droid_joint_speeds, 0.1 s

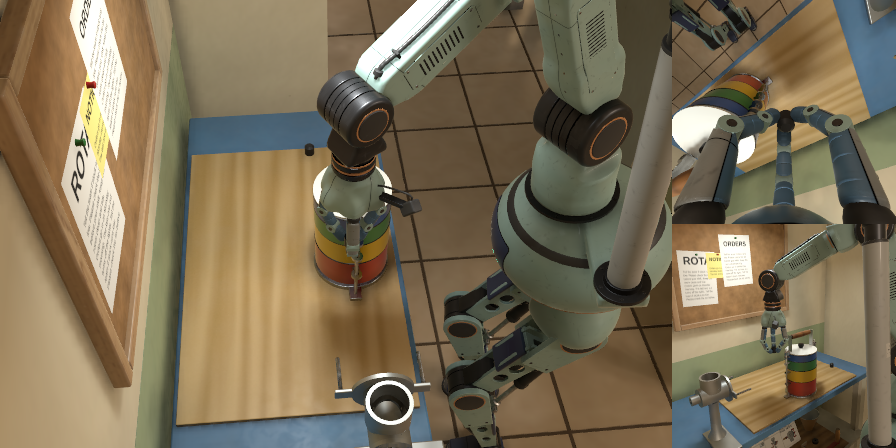R joints -35 7 106 -5 60 4, 348 242 230, 0 0 -100, 83 56 0, 14, tips 0 -14 146, 15 9 146, -13 7 146. Torso joints 279. Base. Camera 334 947 1095, 3 -64 -76, -100 -5 0

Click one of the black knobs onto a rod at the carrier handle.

[0.28, -0.35, 0.09, 0.07, 0.24, -0.51, 1.00, 0.000, 0.000, 0.000, 0.000, 0.000, 0.000, 0.000, 0.000, 0.000, 0.000, 0.000, 0.000, 0.00]
